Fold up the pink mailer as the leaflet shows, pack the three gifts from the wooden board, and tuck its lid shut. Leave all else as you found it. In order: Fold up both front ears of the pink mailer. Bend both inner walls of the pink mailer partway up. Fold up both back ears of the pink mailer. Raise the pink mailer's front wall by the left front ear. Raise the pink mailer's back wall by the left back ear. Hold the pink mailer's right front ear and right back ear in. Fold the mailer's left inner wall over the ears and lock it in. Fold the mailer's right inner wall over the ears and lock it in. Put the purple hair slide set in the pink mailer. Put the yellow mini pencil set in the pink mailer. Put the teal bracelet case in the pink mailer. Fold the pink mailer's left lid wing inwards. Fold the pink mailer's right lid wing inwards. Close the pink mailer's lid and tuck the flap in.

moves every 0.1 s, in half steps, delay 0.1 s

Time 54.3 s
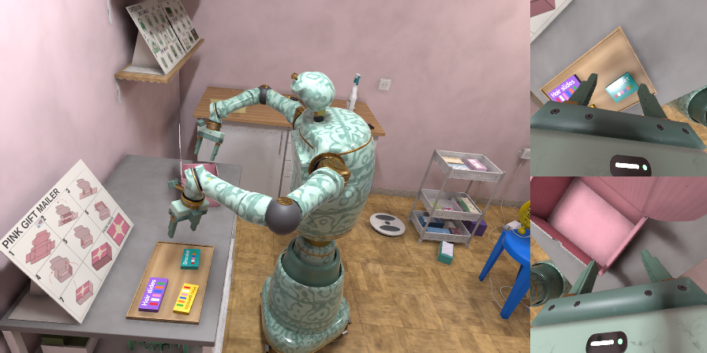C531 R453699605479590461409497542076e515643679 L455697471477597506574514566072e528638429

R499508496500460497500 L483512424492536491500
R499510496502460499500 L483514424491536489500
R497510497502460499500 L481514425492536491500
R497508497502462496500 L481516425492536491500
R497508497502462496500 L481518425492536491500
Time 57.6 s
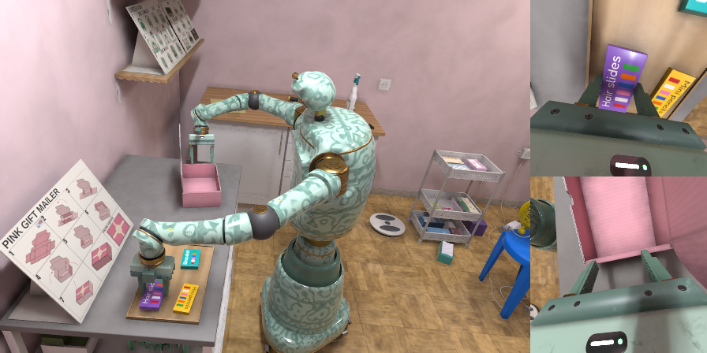C531 R452706603510590458403500478076e504648669 L444715431499600500600501498054e516650438

L500444500
L498478501
L498500501500500497500
hold
hold
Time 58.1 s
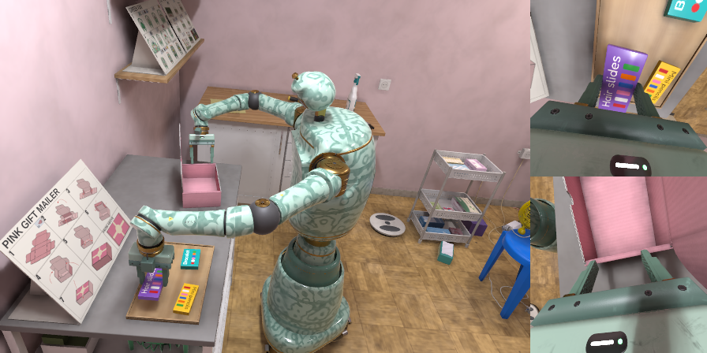C531 R452706603510590458403500478076e504648669 L444708431500600500600500498054e516647438

L533484522500484500500
L569472547500468500500
L581466566501460502500
L574470579502460499500
L560472590503460497500
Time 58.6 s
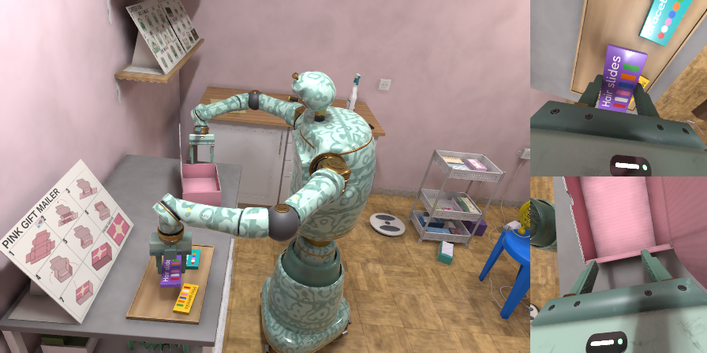C531 R452706602510590458403500478076e504648669 L457703441498600499598502520054e528643429

L551474598503460497500
L541478603503460497500e500470503
L534482606500462497500
L525482611502462499500
L518484611502460499500
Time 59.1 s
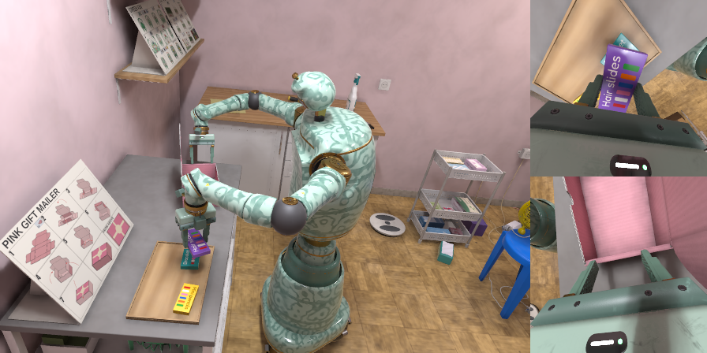C531 R452706603510590458403500478076e504648669 L469697466499600499585501553054e531637427

L513486612502460499500
L509488613502460499500
L503490613502460499500
L499492614503462500500
L496492613503462500500
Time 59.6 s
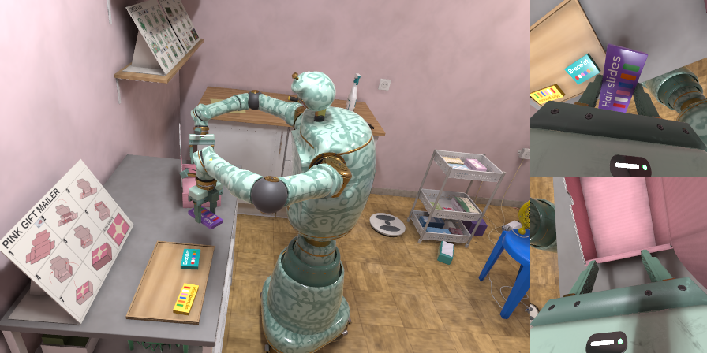C531 R452706603510590458403500478076e504648669 L472694498500600499558501581054e516628441

L493494613503460500500
L489496614503460500500
L486496614503462500500
L485498612502462499500
L482500612502460499500
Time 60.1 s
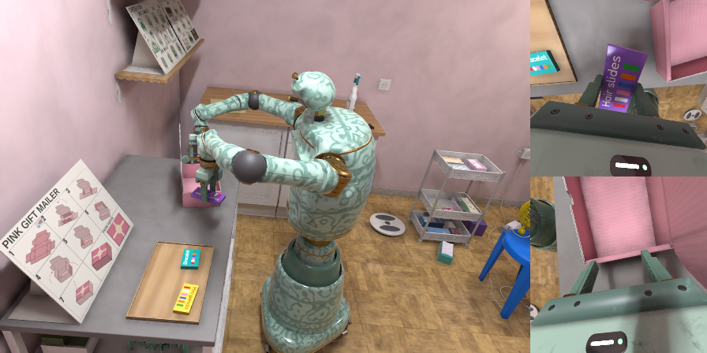C531 R452706603510590458403500478076e504648669 L470693527500600499526500597054e502621464

L478502613501460502500
L474502611501462502500
L472504609501462502500
L471508608503462500500
L466514607503466500500
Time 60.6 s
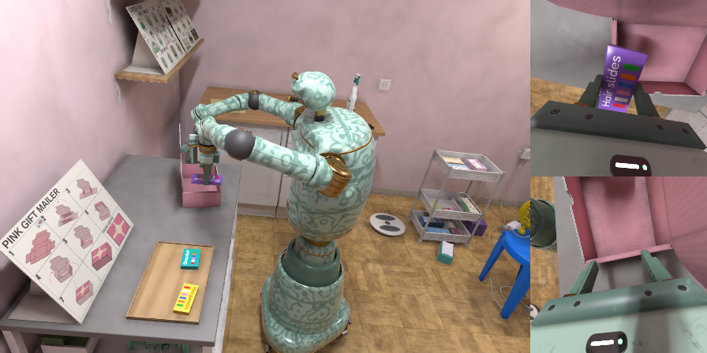C531 R452706603510590458403500478076e504648669 L464694555501600499490501600054e496621493

L463520604501474502500
L460536594501486502500e497572602
L457552578e500598590
L468570543e500596557
L481580515
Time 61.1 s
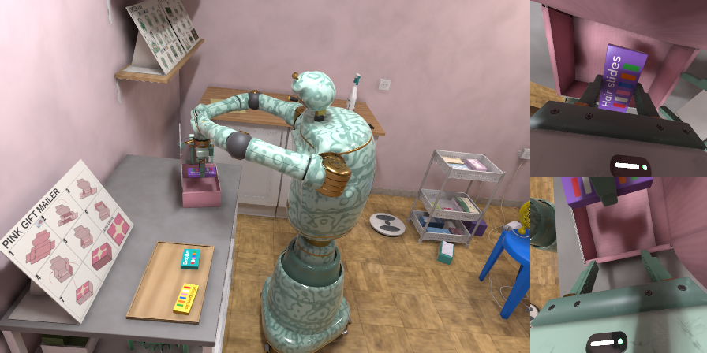C531 R452706603510590458403500478076e504648669 L455702576501600500478500598054e496635515

L489584499
L492580496
L496560498
L499536498498500501510
L499516498
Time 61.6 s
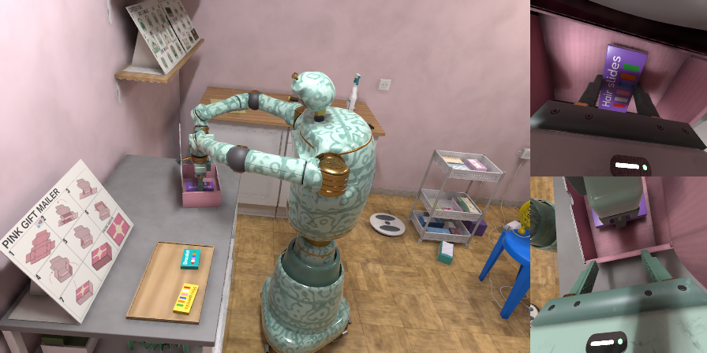C531 R452706603510590458403500478076e504648669 L454721576500600500479500598054e496650520

hold
hold
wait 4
L499502498
hold
hold
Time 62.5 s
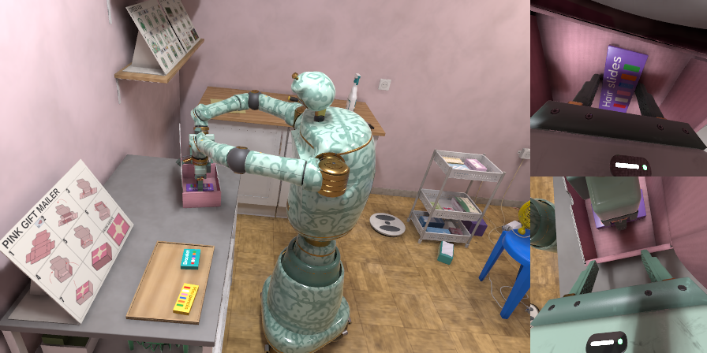C531 R452706603510590458403500478076e504648669 L454722576500600500479500598064e497651520

hold
L498472501
L500444500
L506418495
L516410485
L523414461502508499500e489428435
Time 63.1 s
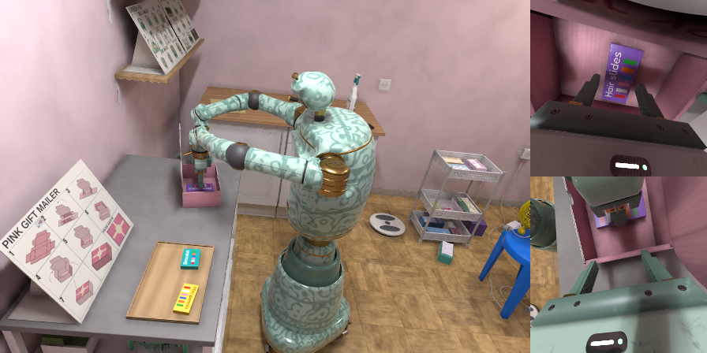C531 R452706603510590458403500478076e504648669 L454712576500600500479500598064e496645518

L527430437502516499500
L526452417500526500500
L523470404499534498500
L518482398499540498500
L516488395499540498500
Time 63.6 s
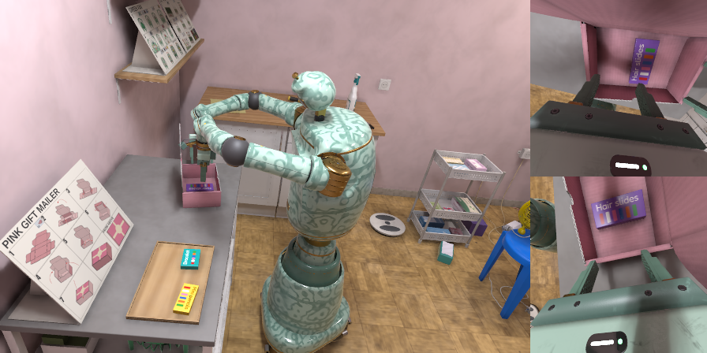C531 R452706603510590458402500478076e504648669 L460696559499600500496500600064e493631495

L513494395499540498500
L511498396497538497500
L510502394497538497500
L510502394499540498500
L509504393499540498500
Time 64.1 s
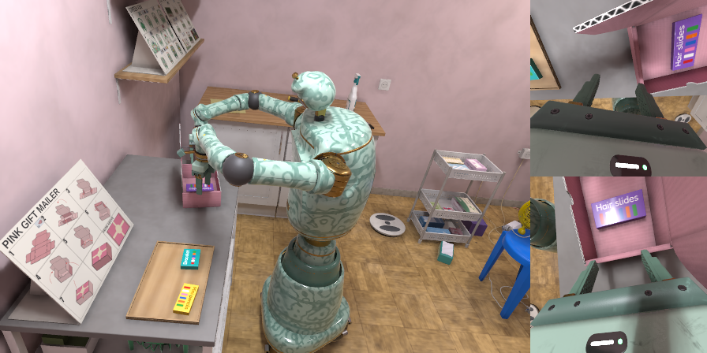C531 R452706603510590458402500478076e504648669 L464694532499600500530500595064e498632468

L507506394499540498500
L506508393499538498500
L506508393497538500500
L504508394497540500500
L503510395497540500500
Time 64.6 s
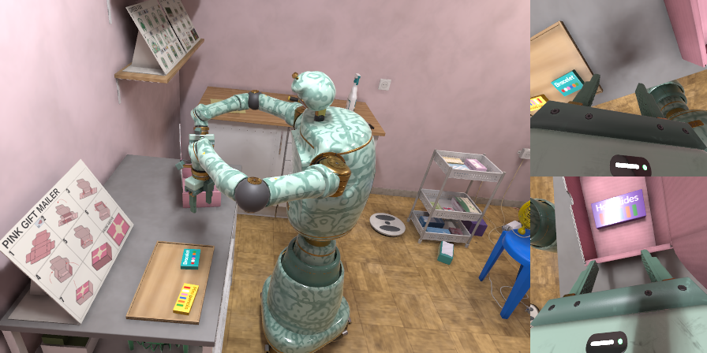C531 R452706603510590458402500478076e504648669 L466695502499600501565500576064e512639442

L503510395499538498500
L504512394499538498500
L503512395499538498500
L503512395497538500500
L501512396498538501500
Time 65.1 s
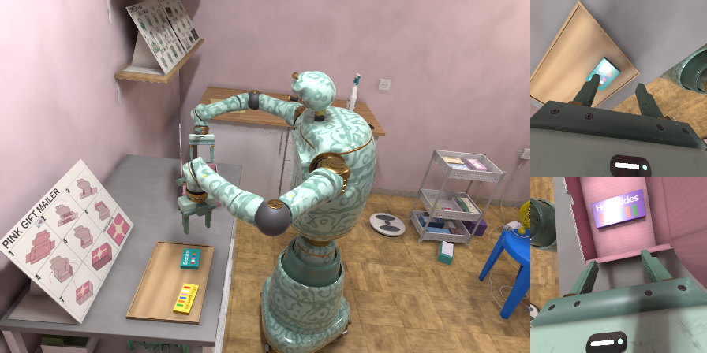C531 R452706603510590458402500478076e504648669 L467698477500600501585499552064e524643432

L501514396498538501500
L501516396497538500500
L503518398497538500500
L501520399500540500500
L499526400500540500500
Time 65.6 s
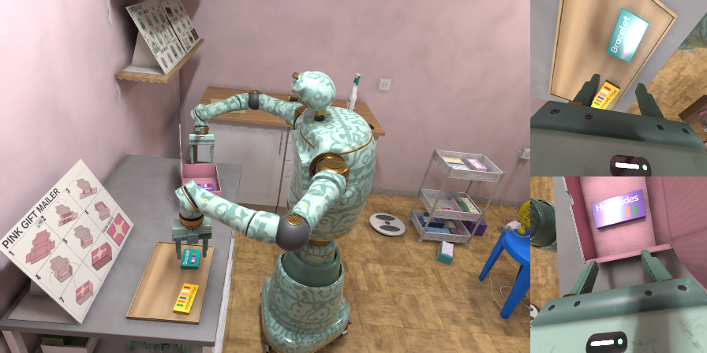C531 R452706603510590458402500478076e504648669 L468701450500600500598500520064e536648424

L500534408497538500500
L500540420497534500500
L498530453498522501500
L497514480498510501500
hold
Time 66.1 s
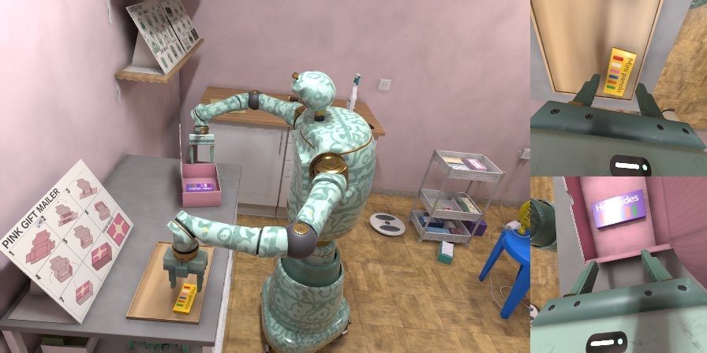C531 R452706603510590458402500478076e504648669 L468710429500600501599500490064e540652423

L498500501
hold
hold
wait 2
L500500503
hold
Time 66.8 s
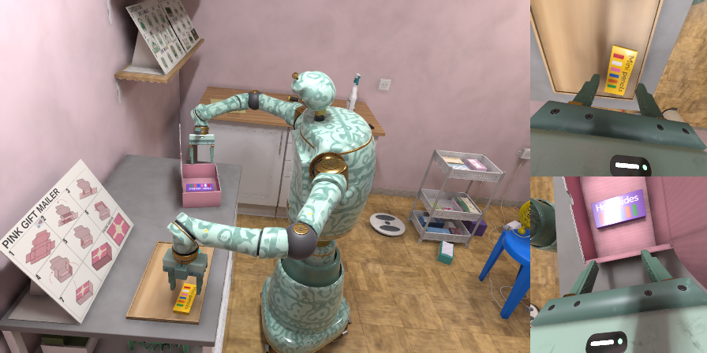C531 R452706603510590458402500478076e504648669 L468710428500600500599500488064e540652423

hold
hold
L500522503500502500500
L499544506
L499554506
L498546504
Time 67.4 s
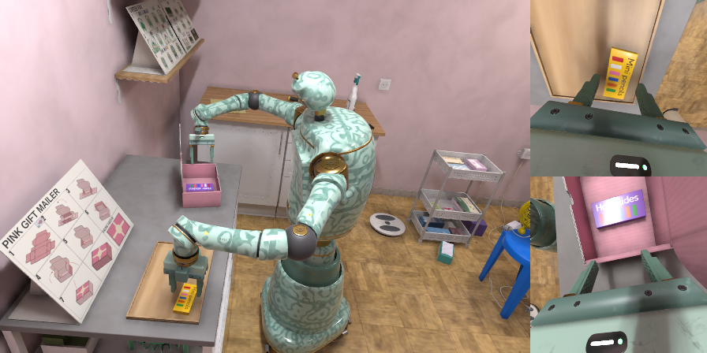C531 R452706603510590458402500478076e504648669 L468714429500600500599500487064e540654423

L498528501
hold
hold
L500498500500500500475
hold
